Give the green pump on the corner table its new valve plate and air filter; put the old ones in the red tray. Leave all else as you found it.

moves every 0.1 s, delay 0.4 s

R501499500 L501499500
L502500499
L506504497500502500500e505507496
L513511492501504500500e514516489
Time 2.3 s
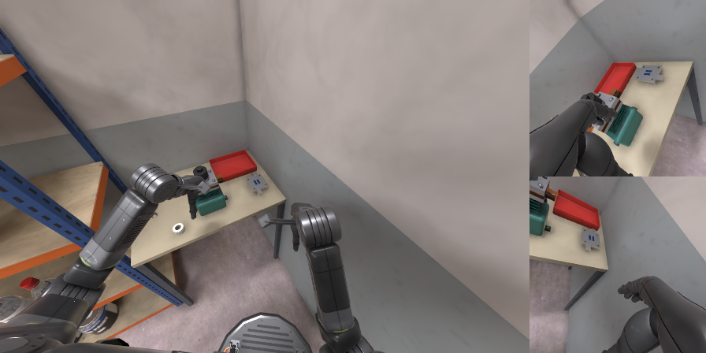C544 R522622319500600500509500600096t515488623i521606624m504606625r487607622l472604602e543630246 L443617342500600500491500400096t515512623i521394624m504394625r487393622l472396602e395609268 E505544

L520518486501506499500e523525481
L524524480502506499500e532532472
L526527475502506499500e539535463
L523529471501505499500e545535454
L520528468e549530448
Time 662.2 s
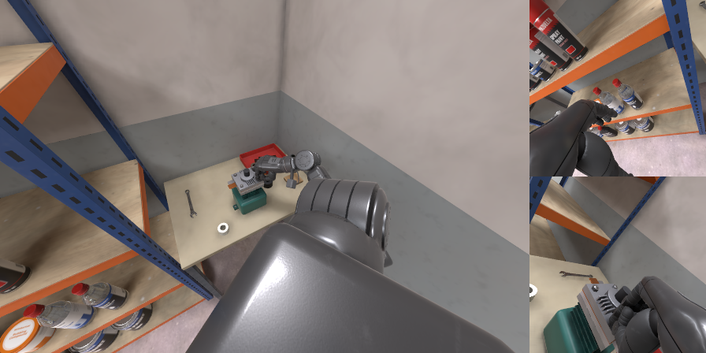C547 R491629368463592513413461531000t521544580i517547624m506544574r490540566l478539560e565618293 L400641231500600500580500441096t515512623i521394624m504394625r487393622l472396602e469630170 E442547

R513500498i501497499
R514499493i501496499
R509499487
R499499481i500501500
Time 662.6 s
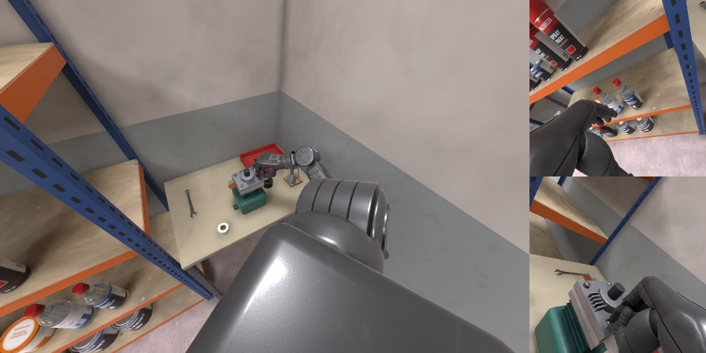C547 R494629372463592514414461532000t521544580i517550625m506544574r490540566l478539560e566618295 L400641230500600500580500441096t515512623i521394624m504394625r487393622l472396602e469630170 E442547

R488500482
R482500490
R482499500i499500500
R487499507i499501500
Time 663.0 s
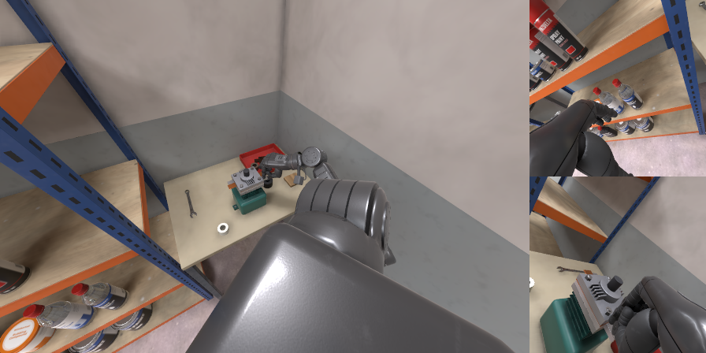C547 R498629369463592514414461532000t521544580i518547624m506544574r490540566l478539560e568617290 L400641230500600500580500441096t515512623i521394624m504394625r487393622l472396602e469630170 E442547

R492499511
R495499513i500501501e494502512
R499499513i500503501
R505500512
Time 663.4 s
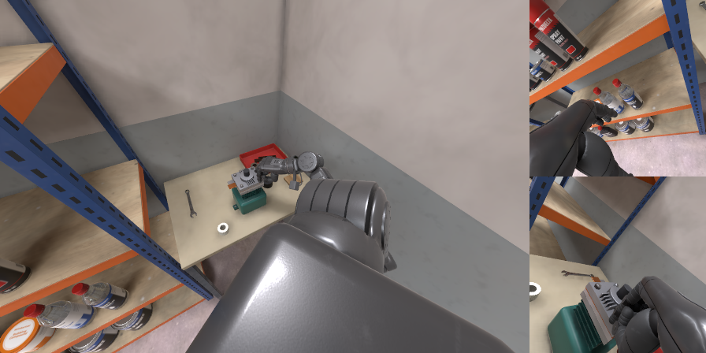C547 R492629366464592514413461532000t521544580i517547624m506544574r490540566l478539560e566618291 L400641231500600500580500441096t515512623i521394624m504394625r487393622l472396602e469630170 E442547

R509500508i500497499
R512500503
R513499498
R514499493i501495499
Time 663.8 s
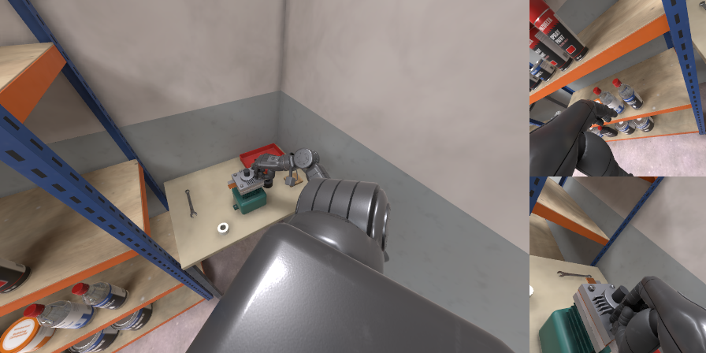C547 R492629370463592514414461532000t521544580i517551625m506544574r490540566l478539560e565618295 L400640231500600500580500441096t515512623i521394624m504394625r487393622l472396602e469630171 E442547

R509499488
R499499482i500499500
R488499482i500501500
R481500489
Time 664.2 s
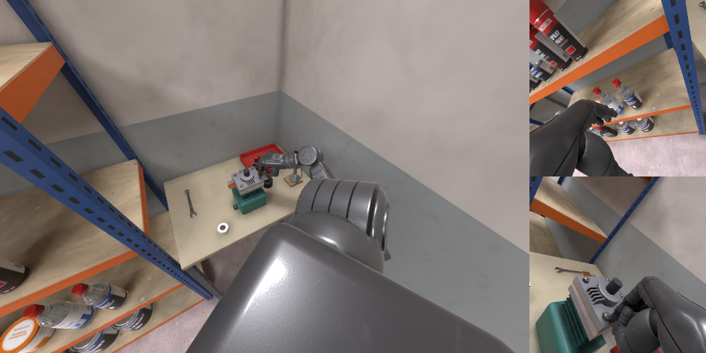C547 R497629371463592514414461532000t521544580i517548625m506544574r490540566l478539560e567617293 L400640230500600500580500441096t515512623i521394624m504394625r487393622l472396602e469630170 E442547

R481499499
R486499507i500499500
R493499511
R496499513i500499500
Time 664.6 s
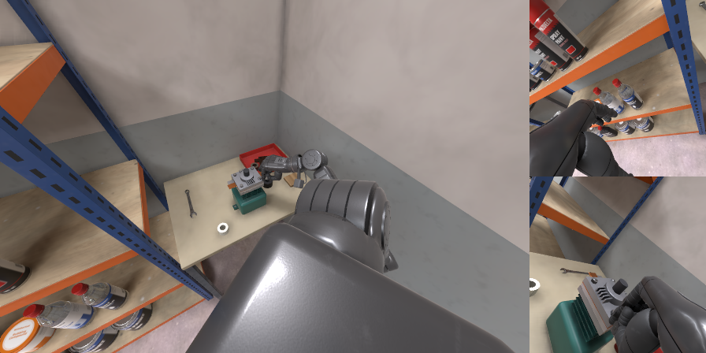C547 R496629365463592514414461532000t521544580i517547624m506544574r490540566l478539560e567618289 L400640231500600500580500441096t515512623i521394624m504394625r487393622l472396602e469630170 E442547

R500499513500500500500i500502501
R505500514i499503501
R510500511
R513500504
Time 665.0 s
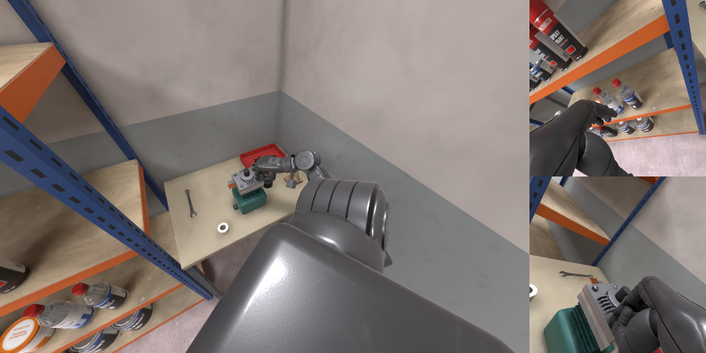C547 R491629367463592513413461531000t521544580i518545624m506544574r490540566l478539560e565618293 L400640231500600500580500441096t515512623i521394624m504394625r487393622l472396602e469630170 E442547

R514500498i500497499
R514499493
R508499488i500496499
R498499482i500499500
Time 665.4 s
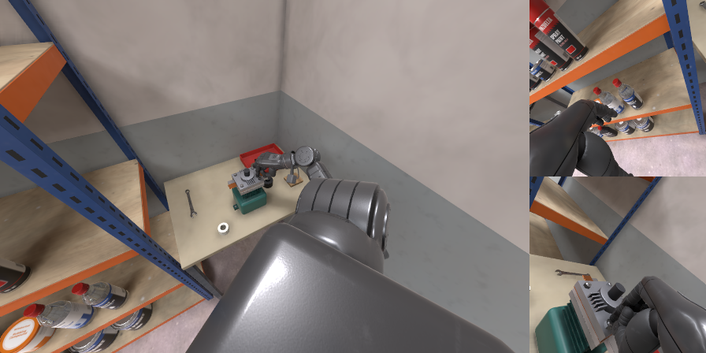C547 R494629372463592513413461531000t521544580i517551625m506544574r490540566l478539560e566617295 L400640230500600500580500441096t515512623i521394624m504394625r487393622l472396602e469630170 E442547

R488500482
R482500489e492506495
R482499499
R487499507
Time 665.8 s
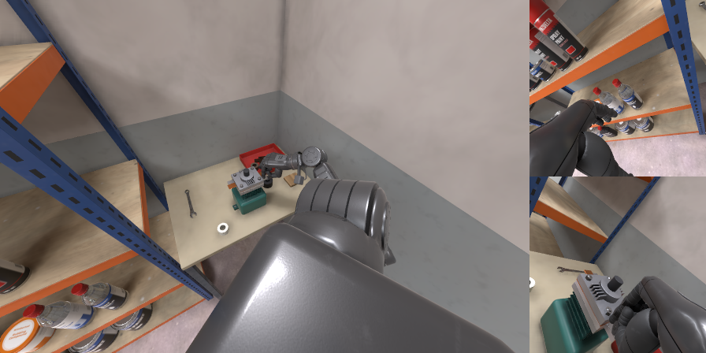C547 R498629368463592513414461531000t521544580i517547624m506544574r490540566l478539560e568617291 L400640230500600500580500441096t515512623i521394624m504394625r487393622l472396602e469630170 E442547

R493499512
R496499513
R499499513
R505499513
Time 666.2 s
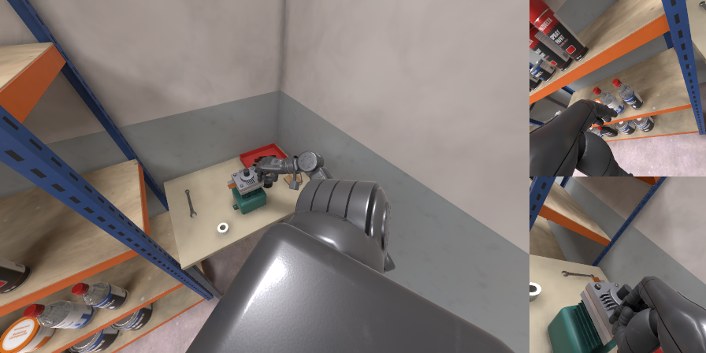C547 R493629366463592513413461531000t521544580i517547624m506544574r490540566l478539560e565619291 L400640231500600500580500441096t515512623i521394624m504394625r487393622l472396602e469630171 E442547

R510500509
R512500503
R509500501
R504500502
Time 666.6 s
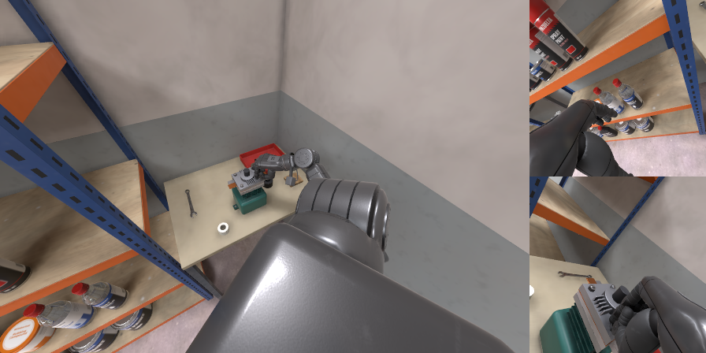C547 R491629370463592513413461531000t521544580i517550625m506544574r490540566l478539560e564618295 L400640231500600500580500441096t515512623i521394624m504394625r487393622l472396602e469630171 E442547

R500500504i501496499
R498499503i500499500
hold
hold
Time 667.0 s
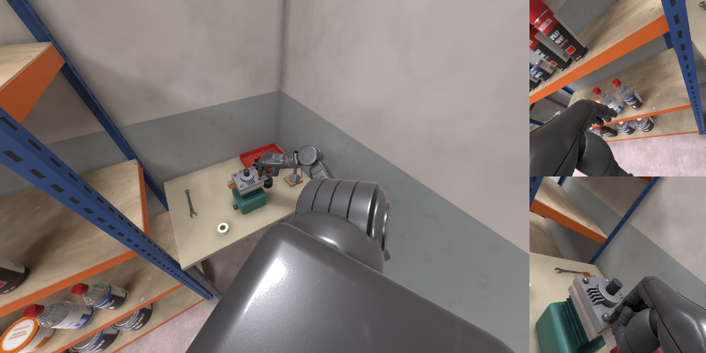C547 R495629372463592513414461532000t521544580i517549625m506544574r490540566l478539560e566618295 L400640230500600500580500441096t515512623i521394624m504394625r487393622l472396602e469630170 E442547

Ri500501500
R500499499
R505499494
R509499488
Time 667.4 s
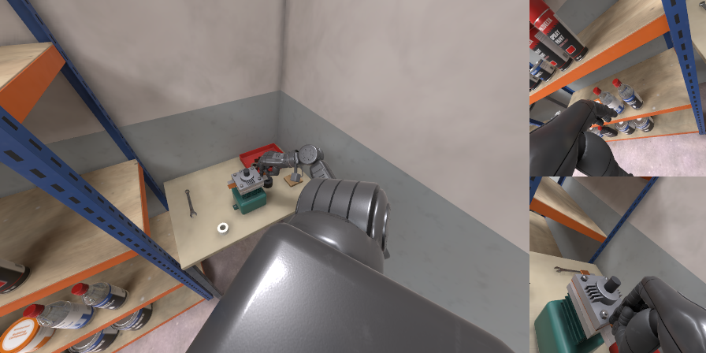C547 R495629373463592513413461531000t521544580i517547624m506544574r490540566l478539560e565618296 L400640230500600500580500441096t515512623i521394624m504394625r487393622l472396602e469630170 E442547

R504499481
R495499478
R485499484
R481500493
R483500504
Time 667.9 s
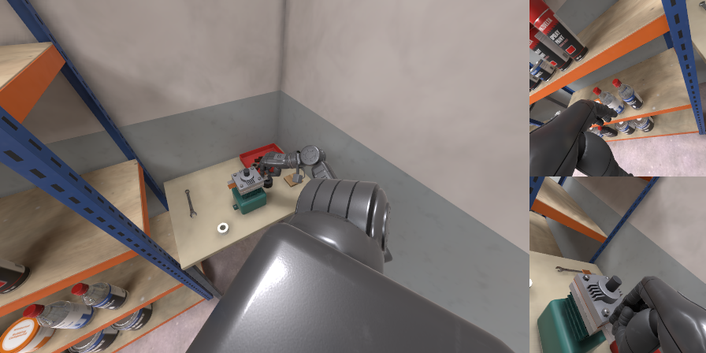C547 R498629370463592513413461531000t521544580i517548624m506544574r490540566l478539560e567617291 L400640230500600500580500441096t515512623i521394624m504394625r487393622l472396602e469630170 E442547

R489499510
R494499513
R497499513i499503501
R502499512
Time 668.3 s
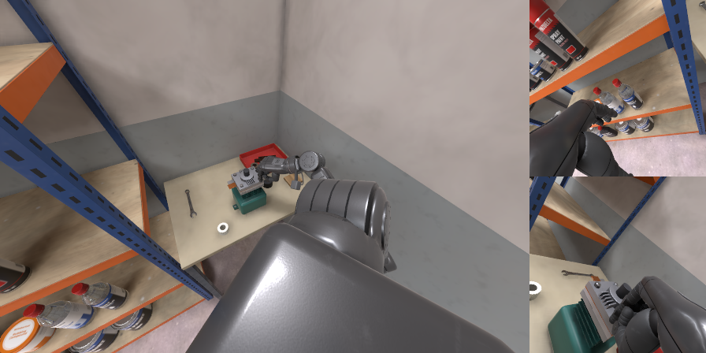C547 R493629365463592513413461531000t521544580i517548624m506544574r490540566l478539560e566619290 L400640231500600500580500441096t515512623i521394624m504394625r487393622l472396602e469630171 E442547

R507500511i499502501
R511500506i500502501
R512500500i500499500
R513499495i500497499
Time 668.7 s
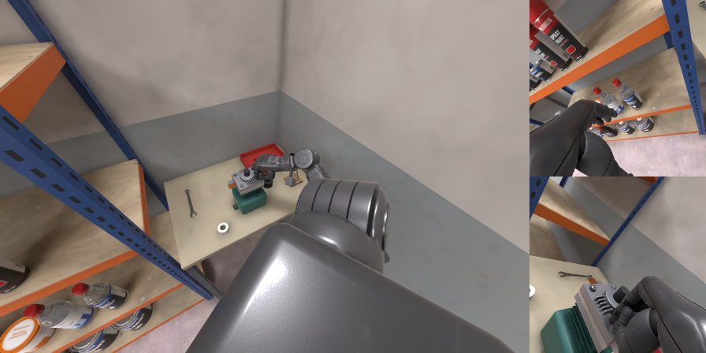C547 R491629370463592513413461531000t521544580i517550625m506544574r490540566l478539560e565618295 L400640231500600500580500441096t515512623i521394624m504394625r487393622l472396602e469630171 E442547

R512499492
R505499485i501496499
R494499481i500497499
R484499484e494505490
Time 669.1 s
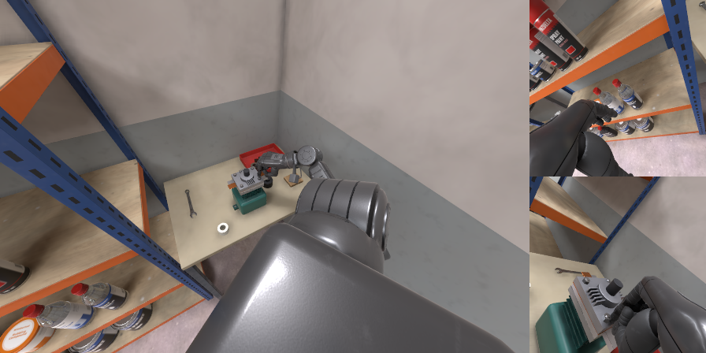C547 R495629371463592513414461532000t521544580i516553626m506544574r490540566l478539560e566617294 L400640230500600500580500441096t515512623i521394624m504394625r487393622l472396602e469630170 E442547

R480500493i500499500
R484499504
R490499510
R494499513
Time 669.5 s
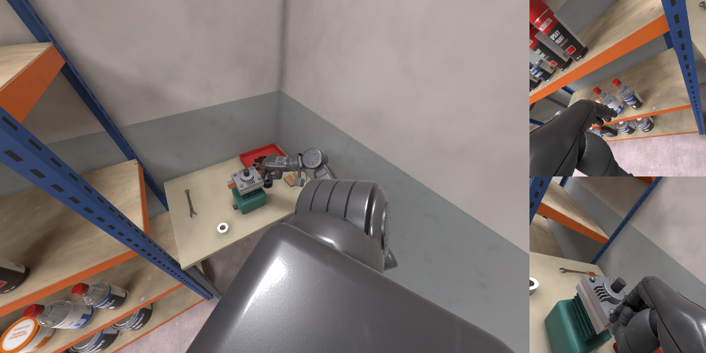C547 R497629366463592513413461532000t521544580i517548625m506544574r490540566l478539560e567618289 L400640230500600500580500441096t515512623i521394624m504394625r487393622l472396602e469630170 E442547

R497500513
R502500513
R508500511
R511500506
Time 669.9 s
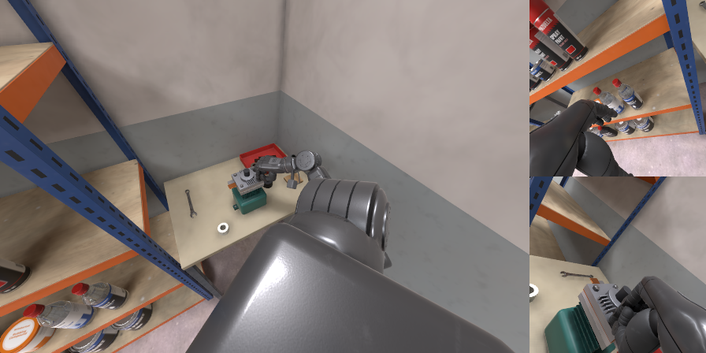C547 R491629368463592513413461531000t521544580i517547624m506544574r490540566l478539560e564619292 L400640231500600500580500441096t515512623i521394624m504394625r487393622l472396602e469630170 E442547

R512500501
R508500501i500498499
R502499503i501497499
R498499504
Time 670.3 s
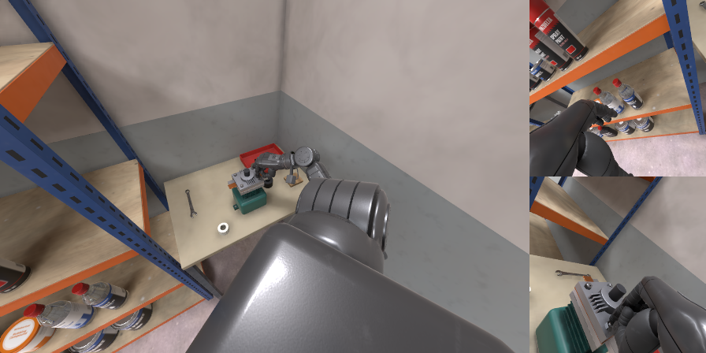C547 R493629372463592513414461531000t521544580i517550625m506544574r490540566l478539560e565618295 L400641231500600500580500441096t515512623i521394624m504394625r487393622l472396602e469630170 E442547

hold
hold
hold
hold
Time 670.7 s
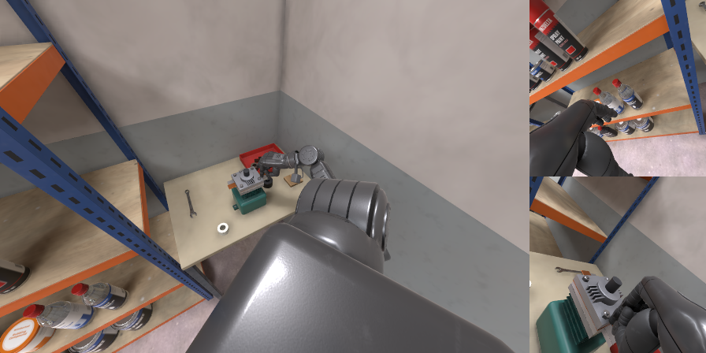C547 R495629373463592513413461531000t521544580i518546624m506544574r490540566l478539560e565618296 L400640230500600500580500441096t515512623i521394624m504394625r487393622l472396602e469630170 E442547

R506499493
R510499487
R505499480
R494499478
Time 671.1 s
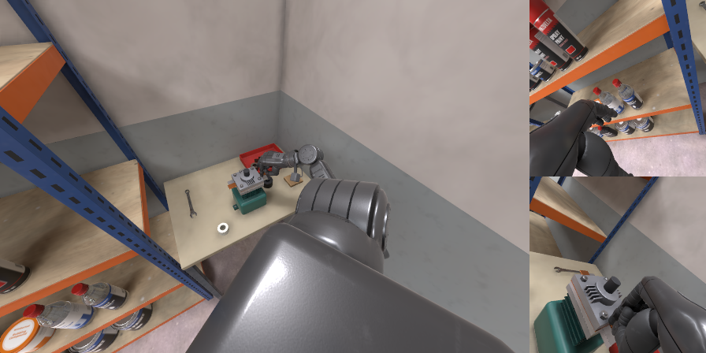C547 R495629373463592513413461531000t521544580i518546624m506544574r490540566l478539560e565618296 L400640230500600500580500441096t515512623i521394624m504394625r487393622l472396602e469630170 E442547

R485500484
R481500494
R484499504
R489499510
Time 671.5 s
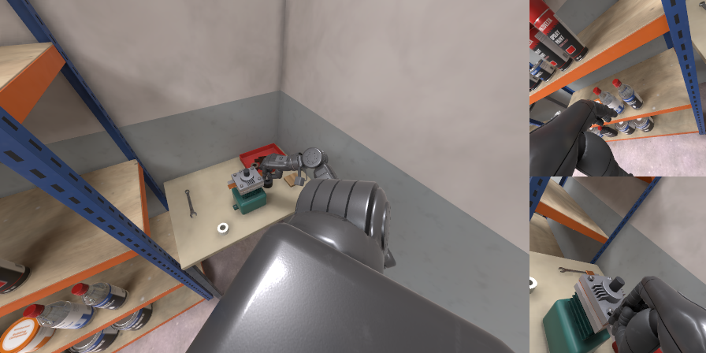C547 R497629367463592514414461531000t521544580i518546624m506544574r490540566l478539560e567618289 L400640230500600500580500441096t515512623i521394624m504394625r487393622l472396602e469630170 E442547

R494499513
R497499513
R503499512i499502501
R508500511i499502501
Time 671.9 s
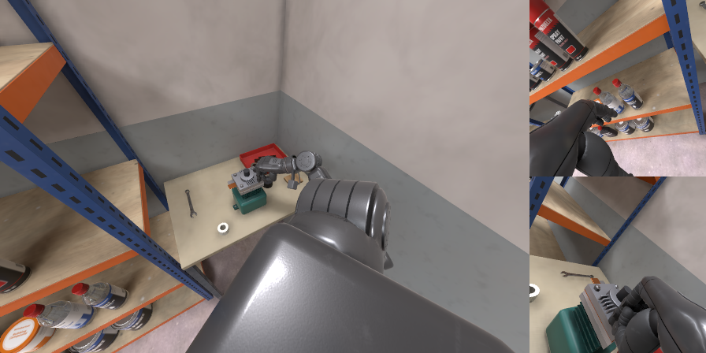C547 R492629367463592513413461531000t521544580i518546624m506544574r490540566l478539560e565619291 L400641231500600500580500441096t515512623i521394624m504394625r487393622l472396602e469630170 E442547

R512501507
R513501501
R514500495i500497499
R512499491e504500488
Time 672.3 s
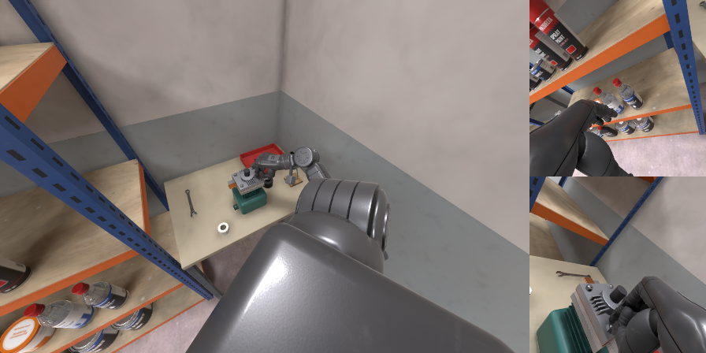C547 R492629371463592513414461531000t521544580i517550625m506544574r490540566l478539560e565618295 L400641231500600500580500441096t515512623i521394624m504394625r487393622l472396602e469630171 E442547

R504498484e501502484
R493499481
R484500485
R481500494
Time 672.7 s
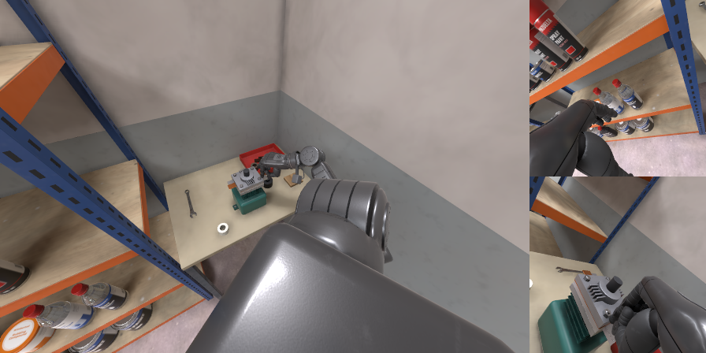C547 R498629370463592513413461531000t521544580i517547624m506544574r490540566l478539560e567617292 L400640230500600500580500441096t515512623i521394624m504394625r487393622l472396602e469630170 E442547

R484499504
R490499510
R494499513
R497499513
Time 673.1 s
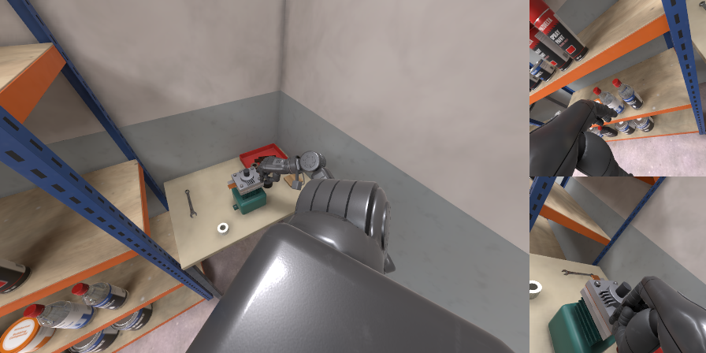C547 R494629365463592513413461531000t521544580i517547624m506544574r490540566l478539560e565619289 L400641231500600500580500441096t515512623i521394624m504394625r487393622l472396602e469630171 E442547

R502499513i500502501
R508500511
R512501507
R512500502
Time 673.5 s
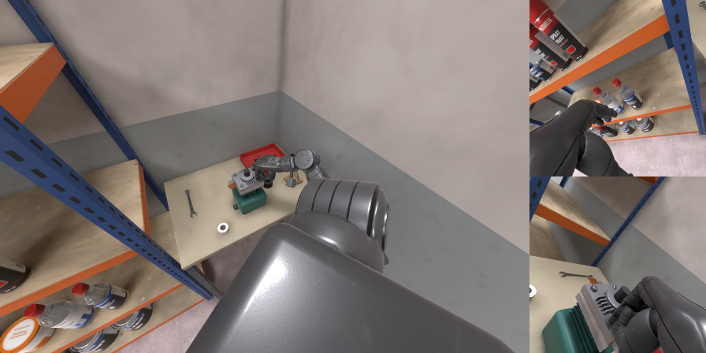C547 R491629369463592513413461531000t521544580i517547624m506544574r490540566l478539560e564619294 L400641231500600500580500441096t515512623i521394624m504394625r487393622l472396602e469630171 E442547

R507500501i500497499
R501499503i500497499
Ri500497499
hold
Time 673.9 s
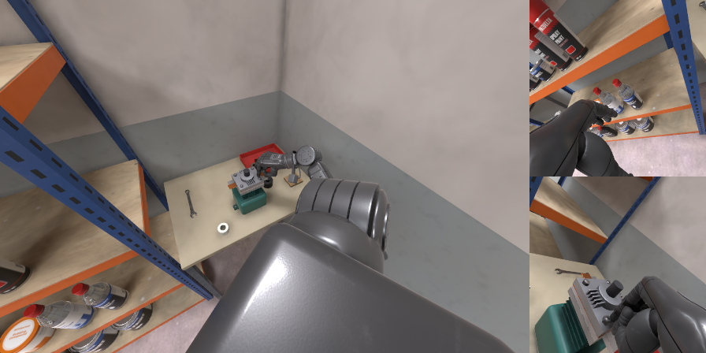C547 R495629372463592513414461532000t521544580i517551625m506544574r490540566l478539560e565618294 L400640230500600500580500441096t515512623i521394624m504394625r487393622l472396602e469630170 E442547

Ri500499500
hold
R499499500
R502499497i500501500
